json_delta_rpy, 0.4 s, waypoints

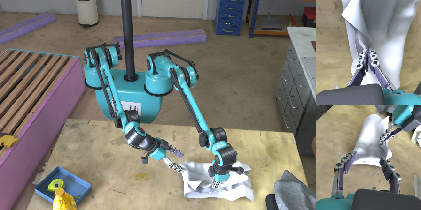R 589 381 115, -18 72 -67, 97 23 0, 75. L 619 541 36, -23 -8 -97, -91 -33 24, 2. Camera 1603 472 1291, -75 -14 -64, -18 98 0

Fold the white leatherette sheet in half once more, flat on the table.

{"right": {"position": {"x": 1.0, "y": 30.4, "z": -58.6}, "rotation": {"roll": 0.0, "pitch": -0.2, "yaw": -1.9}}, "left": {"position": {"x": 0.0, "y": -0.2, "z": -0.4}, "rotation": {"roll": 0.1, "pitch": -0.3, "yaw": 0.0}, "grip": 0.15}}
